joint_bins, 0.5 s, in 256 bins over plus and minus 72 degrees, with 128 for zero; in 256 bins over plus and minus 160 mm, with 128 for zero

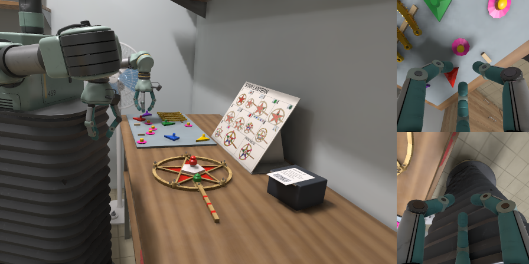R joints 98 20 -85 142 -114 107 61, 266 -60 150, 0 0 -100, -89 -46 0, 31, tips 0 -24 147, 20 12 146, -21 12 146. L joints 107 122 -99 120 -137 122 -121, 156 582 86, 1 -1 -100, 24 -97 1, 38, tips 0 27 146, 23 -13 147, -24 -13 146. Torso joints 311. Base. Camera 698 -838 418, -17 94 -28, 98 19 6

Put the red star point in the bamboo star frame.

128 128 128 128 128 128 128 56 128 128 128 128 128 128 128 128 128 128 132 123 117 129 120 121 68 128 128 128 128 128 128 128 128 128 128 128 128 128
